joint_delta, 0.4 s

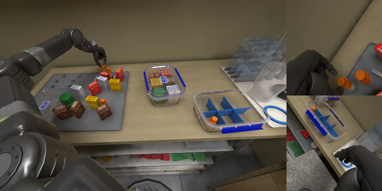R joints 97 76 -76 88 117 -80 -46, 459 -397 1022, 0 0 -100, 50 86 0, 96, tips 15 -12 123, 21 106 124, 4 106 125, -13 107 122, -28 104 102. L joints 104 82 -99 68 95 -55 -6, 494 636 947, 0 0 -100, -99 -15 0, 15, tips 15 -26 124, 15 -68 126, 6 -43 74, -10 -40 66, -22 -39 60. Torso joints 249. Base. Head 34 43. Camera 100 46 1338, 55 40 -73, 55 -83 -4

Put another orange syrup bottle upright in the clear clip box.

Rt500500500i500500500 L477499494501508528499499t500500500i500500500m500500500l501500500 B500500500
